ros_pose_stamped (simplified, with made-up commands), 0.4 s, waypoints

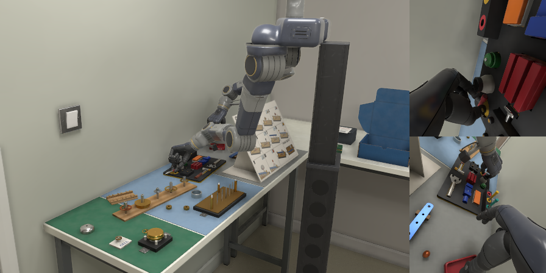R 425 -383 88, 0 0 -100, 33 94 0, 95, tips 15 -8 124, 24 102 125, 6 102 125, -10 40 66, -21 39 59. L 508 -36 21, 23 56 -80, -92 38 0, 0, tips 15 -38 124, 17 -56 125, 7 -43 71, -10 -40 62, -21 -39 56. Base. Camera -159 1393 666, 33 -90 -30, -94 -35 2
right_pose: {position: {x: 0.4249, y: -0.3830, z: 0.0881}, orientation: {x: 0.167, y: 0.986, z: 0.001, w: 0.002}}
right_gripper: {position: 0.0953}
right_thumb: {thumb_x: 0.0146, thumb_y: -0.0082, thumb_z: 0.1242}
right_index: {index_x: 0.0238, index_y: 0.1020, index_z: 0.1253}
right_middle: {middle_x: 0.0063, middle_y: 0.1022, middle_z: 0.1253}
right_ring: {ring_x: -0.0100, ring_y: 0.0400, ring_z: 0.0659}
right_little: {little_x: -0.0212, little_y: 0.0387, little_z: 0.0594}
left_pose: {position: {x: 0.5083, y: -0.0357, z: 0.0207}, orientation: {x: -0.525, y: 0.789, z: 0.178, w: 0.265}}
left_gripper: {position: 0.0000}
left_thumb: {thumb_x: 0.0152, thumb_y: -0.0375, thumb_z: 0.1242}
left_index: {index_x: 0.0168, index_y: -0.0560, index_z: 0.1253}
left_middle: {middle_x: 0.0066, middle_y: -0.0433, middle_z: 0.0706}
left_ring: {ring_x: -0.0102, ring_y: -0.0398, ring_z: 0.0625}
left_little: {little_x: -0.0209, little_y: -0.0393, little_z: 0.0562}
base: {forward: 0.0000, left: 0.0000, turn_left: 0.000}

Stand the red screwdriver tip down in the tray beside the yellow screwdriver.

right_thumb: {thumb_x: 0.0147, thumb_y: -0.0083, thumb_z: 0.1244}
right_index: {index_x: 0.0237, index_y: 0.1017, index_z: 0.1254}
right_middle: {middle_x: 0.0063, middle_y: 0.1015, middle_z: 0.1253}
right_ring: {ring_x: -0.0100, ring_y: 0.0400, ring_z: 0.0660}
right_little: {little_x: -0.0209, little_y: 0.0388, little_z: 0.0594}
left_pose: {position: {x: 0.5087, y: -0.0360, z: 0.0261}, orientation: {x: -0.525, y: 0.789, z: 0.178, w: 0.265}}
left_thumb: {thumb_x: 0.0162, thumb_y: -0.0485, thumb_z: 0.1206}
left_index: {index_x: 0.0182, index_y: -0.0455, index_z: 0.1215}
left_middle: {middle_x: 0.0066, middle_y: -0.0434, middle_z: 0.0651}
left_ring: {ring_x: -0.0101, ring_y: -0.0403, ring_z: 0.0583}
left_little: {little_x: -0.0209, little_y: -0.0395, little_z: 0.0533}
base: {forward: 0.0000, left: 0.0001, turn_left: 0.000}
